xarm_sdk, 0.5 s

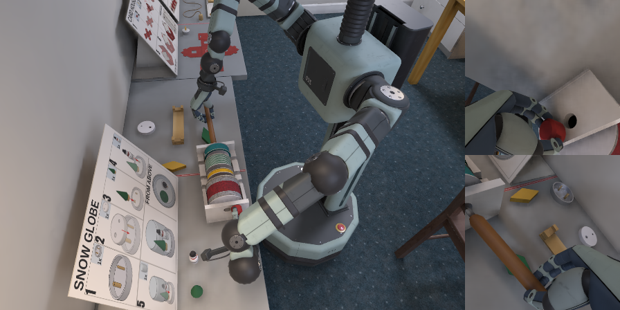R 447 -132 65, -33 16 -93, 93 -10 -35, 14, tips 12 26 105, 17 52 105, 4 52 106, -11 51 102. L 490 257 70, -17 -99 1, 34 -4 94, 22, tips 12 -21 104, 20 -56 105, 5 -56 105, -8 -36 47. Base. Camera 653 647 839, -23 -59 -77, -93 36 0
right.set_servo_cartesian([447.0, -132.1, 65.3, -159.4, -6.5, 81.6])
right.set_gripper_position(146)
right.move_thumb(12.4, 25.8, 104.7)
right.move_index(17.0, 52.3, 105.3)
right.move_middle(3.7, 52.1, 105.5)
right.move_ring(-10.8, 50.5, 102.1)
left.set_servo_cartesian([489.8, 257.3, 70.1, 89.1, 19.9, -10.1])
left.set_gripper_position(235)
left.move_thumb(12.5, -21.4, 104.3)
left.move_index(19.9, -56.3, 105.1)
left.move_middle(4.9, -56.4, 104.7)
left.move_ring(-8.3, -35.9, 46.9)
base.move(0.0, 0.0, 0.0)

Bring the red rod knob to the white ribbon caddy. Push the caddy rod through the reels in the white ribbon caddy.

right.set_servo_cartesian([451.1, -112.4, 65.0, -159.7, -6.3, 82.0])
right.set_gripper_position(0)
right.move_thumb(11.0, 39.9, 100.4)
right.move_index(16.9, 44.1, 102.8)
right.move_middle(3.9, 49.2, 104.6)
right.move_ring(-10.4, 46.7, 100.6)
left.set_servo_cartesian([488.9, 254.9, 70.2, 89.0, 20.0, -10.2])
left.set_gripper_position(77)
left.move_thumb(13.5, -35.2, 100.6)
left.move_index(19.0, -49.5, 103.4)
left.move_middle(4.8, -49.8, 102.1)
left.move_ring(-8.3, -36.0, 46.9)
